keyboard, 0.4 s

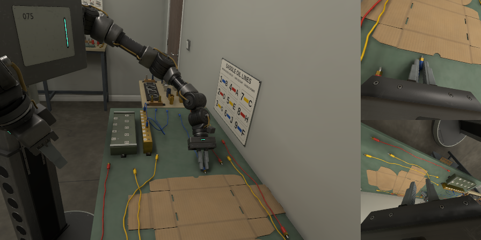R -233 307 399, 26 91 32, -78 0 63, 26. L 147 580 764, 13 71 -70, -98 0 -19, 11. Base. Camera 1496, 4 44 90, 100 -9 0

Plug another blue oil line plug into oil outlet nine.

L> a1 r35 w1 e1 l1 x11
